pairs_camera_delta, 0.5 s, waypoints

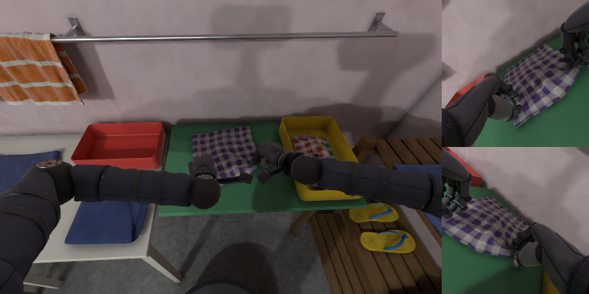R 126 56 688, -17 46 87, -32 -86 39, 0, tips 15 44 122, 22 55 126, 4 53 125, -12 49 122, -27 51 109. L -34 93 659, 5 46 89, 20 87 -46, 4, tips 15 -38 124, 21 -58 126, 4 -56 125, -13 -57 121, -27 -57 109. Base. Head 0 50. Camera 1417, 0 -64 -77

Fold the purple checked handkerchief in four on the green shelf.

R: position x=+0 y=+0 z=+0 grip=+1 thumb thumb_x=+1 thumb_y=+10 thumb_z=-4 index index_x=-2 index_y=-10 index_z=-4 middle middle_x=+1 middle_y=-3 middle_z=-2 ring ring_x=+0 ring_y=+0 ring_z=+0 little little_x=+0 little_y=+0 little_z=+0 | L: position x=+1 y=+2 z=-1 rotation rx=-4.7 ry=+0.1 rz=-0.1 grip=+17 thumb thumb_x=+0 thumb_y=+7 thumb_z=+0 index index_x=+0 index_y=-5 index_z=+0 middle middle_x=+0 middle_y=-7 middle_z=+0 ring ring_x=+0 ring_y=-7 ring_z=+0 little little_x=+0 little_y=-9 little_z=+0 | base forward=+0 left=+0 turn_left=+0.0 | head pan=+0.1 tilt=+0.0
